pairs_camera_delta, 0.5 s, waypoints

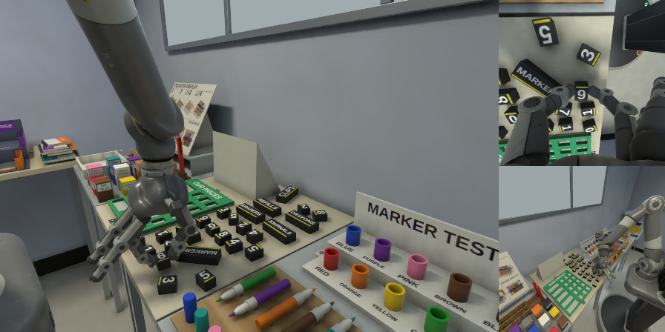R -180 182 618, -3 96 28, -85 12 -51, 22, tips 0 -24 176, 30 123 159, 0 21 178, -30 123 159. Base. Camera 1253, -3 -95 -32

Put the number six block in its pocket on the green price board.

position x=+1 y=-53 z=+50 rotation rx=+0.8 ry=+14.8 rz=+5.1 grip=-15 thumb thumb_x=+0 thumb_y=+6 thumb_z=-2 index index_x=+0 index_y=-15 index_z=+11 middle middle_x=+0 middle_y=-8 middle_z=-3 ring ring_x=+0 ring_y=-15 ring_z=+11 | base forward=+0 left=+0 turn_left=+0.0
